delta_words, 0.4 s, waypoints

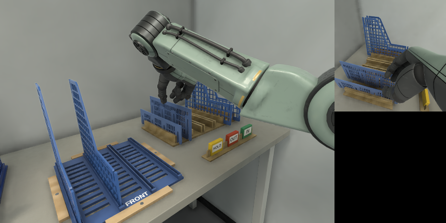R 1 154 606, -27 85 45, 83 -3 56, 22, tips 19 36 148, 31 76 150, 8 77 149, -13 49 80. Camera 325, -1 31 95, 100 5 0

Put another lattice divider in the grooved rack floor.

R right 99 away 115 tipnear 1 ccw 1 tipright 2 close 1t500500500i499500500m500500500r500500500
